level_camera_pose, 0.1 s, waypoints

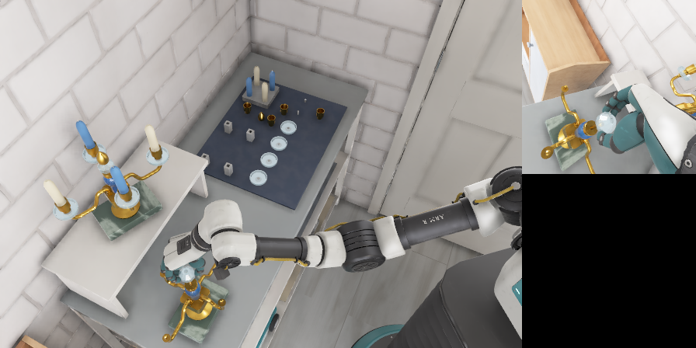R -184 1013 428, 0 100 0, -98 0 -18, 31, tips 15 23 124, 24 69 125, 6 68 125, -10 43 56, -22 41 51. Base. Camera 1272, -1 82 58, 100 1 0
R454753357500600500402500482031t500500500i500500500m500500500r500500500l500500500 B500500500

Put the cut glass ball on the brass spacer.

R454758357500600500401500484016t501511498i499495499m500494498l501499501
